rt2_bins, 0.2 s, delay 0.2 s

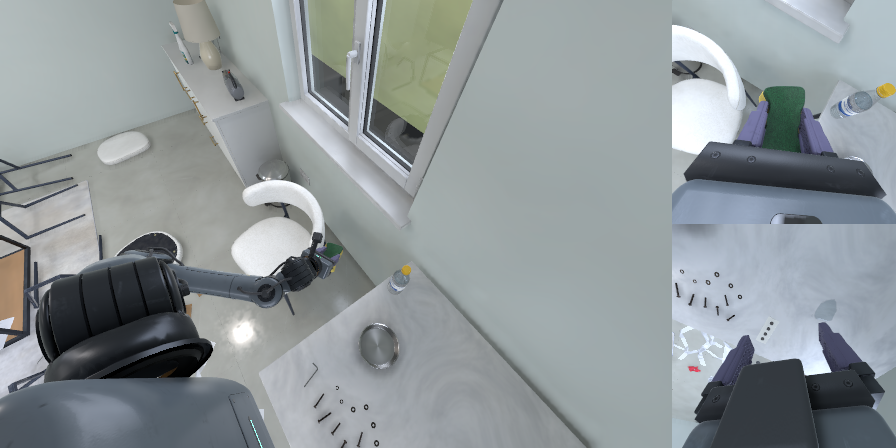R 290 -301 306, 0 0 -100, 65 -76 0, 94. L 382 345 282, 65 27 -71, 38 -93 0, 45. Base. Head 54 57. Camera 201 56 1007, 31 44 -84, 81 -58 0

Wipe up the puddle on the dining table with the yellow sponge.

0 128 128 128 128 128 128 0 128 128 128 128 128 128 139 123 79 128 128 128
